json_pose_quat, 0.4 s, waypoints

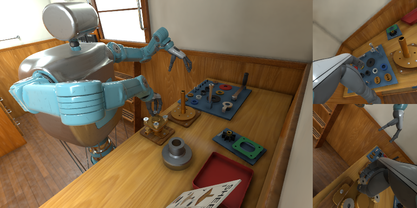R 379 51 938, 1 0 -100, 27 96 0, 17, tips 15 29 123, 25 62 125, 6 61 125. L 441 356 1042, 0 0 -100, -100 0 0, 96, tips 15 12 123, 21 -106 124, 4 -106 125. Base. Camera 630 -548 1397, -31 78 -54, 95 31 -9
{"right": {"position": [0.379, 0.051, 0.938], "rotation": [0.004, 0.137, 0.991, -0.001], "gripper": 0.017, "thumb": [0.015, 0.029, 0.123], "index": [0.025, 0.062, 0.125], "middle": [0.006, 0.061, 0.125]}, "left": {"position": [0.441, 0.356, 1.042], "rotation": [0.001, -0.707, 0.708, -0.001], "gripper": 0.096, "thumb": [0.015, 0.012, 0.123], "index": [0.021, -0.106, 0.124], "middle": [0.004, -0.106, 0.125]}, "base": [0.000, 0.000, 0.000]}

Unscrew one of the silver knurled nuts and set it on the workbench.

{"right": {"position": [0.378, 0.051, 0.943], "rotation": [-0.002, 0.275, 0.962, -0.006], "gripper": 0.025, "thumb": [0.015, 0.025, 0.124], "index": [0.024, 0.066, 0.125], "middle": [0.006, 0.065, 0.125]}, "left": {"position": [0.441, 0.356, 1.041]}}
